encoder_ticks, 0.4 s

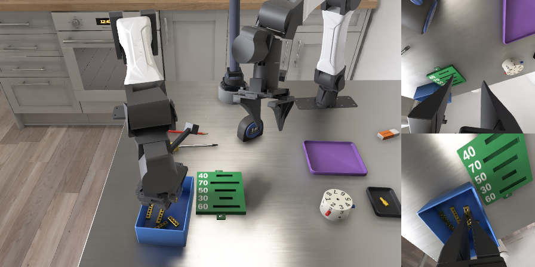R joints 10 40 66 71 85 32, 462 -191 52, 2 10 -100, 38 92 10, 8. L joints 51 13 90 57 106 8, 328 36 125, 42 -8 -90, 60 77 21, 56. Camera 943 -164 595, -78 4 -62, 6 100 -1
2159,2504,2804,2859,3012,2417,8,2627,2201,3067,2699,3255,2135,56

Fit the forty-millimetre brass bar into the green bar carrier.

2174,2508,2741,2942,2872,2267,0,2603,2143,3189,2496,3153,2019,56
